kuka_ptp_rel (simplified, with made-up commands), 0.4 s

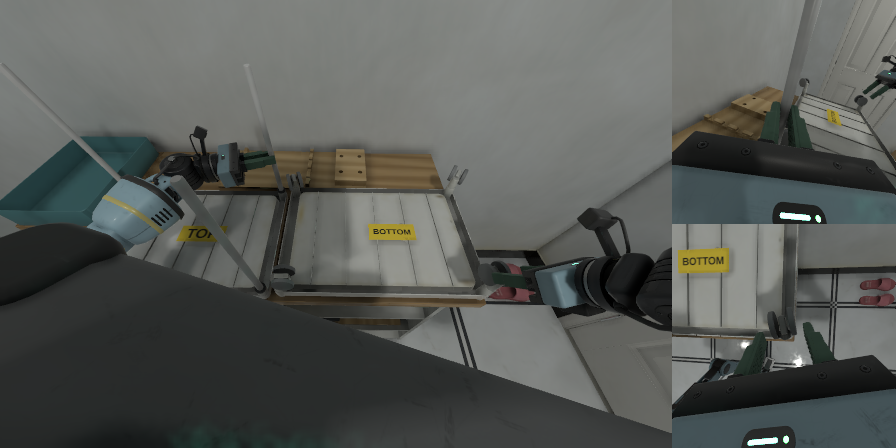R joints 83 71 -67 137 -116 70 36, 420 -250 128, 41 23 -88, 50 -87 0, 52. L joints 39 51 -15 87 -39 50 -87, 564 320 158, 55 -83 0, -83 -55 -1, 12. Torso joints 441. Base. Head 17 54. Camera 162 20 524, 56 17 -81, 29 -96 0

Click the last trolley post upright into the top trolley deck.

R: PTP_REL {A1 -0.15, A2 0.40, A3 -0.03, A4 0.32, A5 -0.09, A6 -0.27, A7 0.05}
L: PTP_REL {A1 -0.51, A2 0.39, A3 1.05, A4 1.44, A5 0.64, A6 -0.50, A7 0.23}
L: GRIP(32.4)
